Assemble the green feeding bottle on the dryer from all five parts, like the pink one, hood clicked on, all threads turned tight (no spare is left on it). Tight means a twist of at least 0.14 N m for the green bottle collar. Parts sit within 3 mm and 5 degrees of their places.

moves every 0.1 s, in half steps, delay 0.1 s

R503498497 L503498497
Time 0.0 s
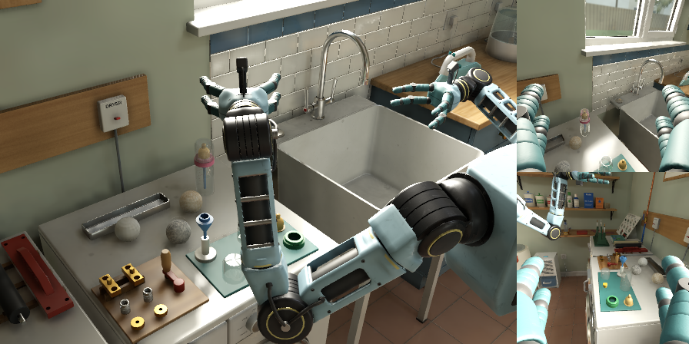C533 R603646547416507446446497584112t519434631i519566631m481566631r481434631e688665514 L497604473492510599600496509112t519566631i519434631m481434631r481566631e519671403

B501500503
B503499513
R501500499 B505498526
B508497538
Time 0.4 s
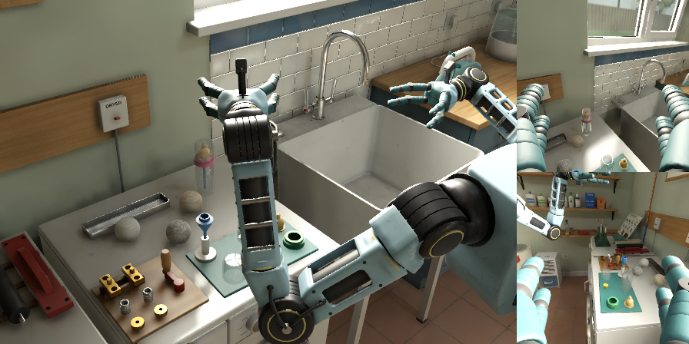C533 R599646547418507443443497582112t519434631i519566631m481566631r481434631e684665517 L495604469488510599599496512112t519566631i519434631m481434631r481566631e520671400

B510496549
B512495559
B514495568
B515495574
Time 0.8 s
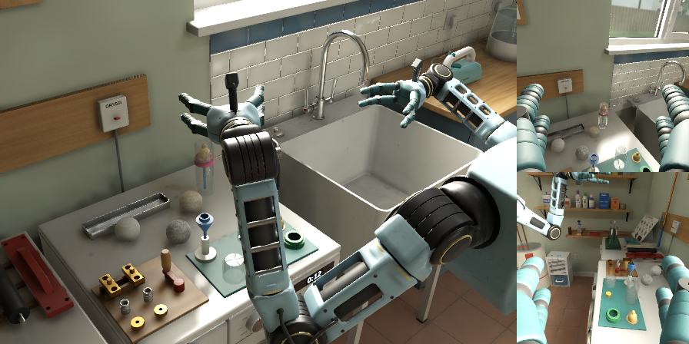C533 R578646545429507430430497571112t519434631i519566631m481566631r481434631e667665530 L488604451472510595596496529112t519566631i519434631m481434631r481566631e524671386

B516494578
L501500499 B517494579
B517494578
B516495575
